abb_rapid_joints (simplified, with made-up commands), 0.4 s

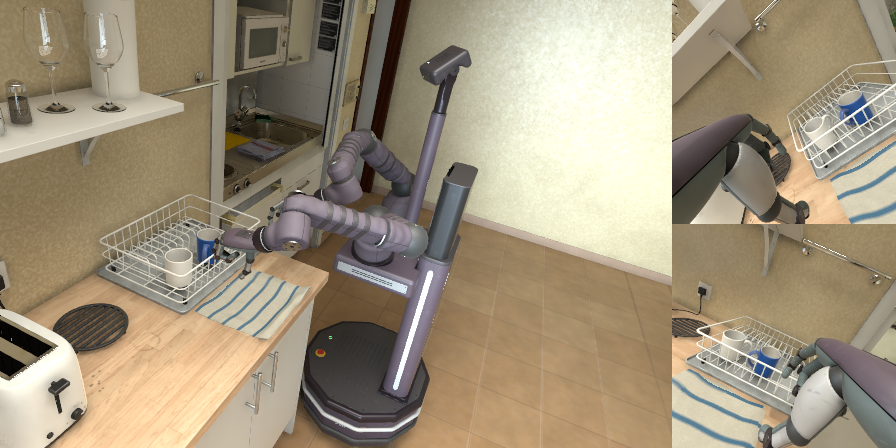R joints -60 66 46 62 83 -86 -72, 288 468 200, 29 27 -92, 95 0 30, 45, tips 15 -1 140, 15 84 140, 6 35 79, -9 32 70, -22 31 63. L joints -46 -55 -60 86 -37 59 -41, 295 745 221, 34 2 -94, -94 0 -34, 46, tips 15 1 140, 15 -84 141, 7 -35 80, -9 -32 70, -22 -32 62. Torso joints 528. Camera -257 1586 933, 28 -83 -48, -91 -39 15
T_ROB_R: MoveAbsJ [-59.9,65.9,45.6,61.9,83.0,-86.1,-71.6], v10, fine, tool0;
T_ROB_R: g_MoveTo 45.4;
T_ROB_R: Set_thumb [15.3,-0.8,139.8];
T_ROB_R: Set_index [15.0,84.3,140.4];
T_ROB_R: Set_middle [6.3,35.0,79.5];
T_ROB_R: Set_ring [-9.1,32.0,69.8];
T_ROB_R: Set_little [-22.2,31.4,62.8];
T_ROB_L: MoveAbsJ [-45.7,-54.9,-59.6,86.0,-36.6,59.5,-41.0], v10, fine, tool0;
T_ROB_L: g_MoveTo 45.6;
T_ROB_L: Set_thumb [15.0,0.9,139.7];
T_ROB_L: Set_index [15.1,-84.0,140.8];
T_ROB_L: Set_middle [6.9,-35.4,80.0];
T_ROB_L: Set_ring [-8.9,-32.4,70.2];
T_ROB_L: Set_little [-22.1,-31.9,62.4];
Set_torso [528.2];

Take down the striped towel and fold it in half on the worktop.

Stop;
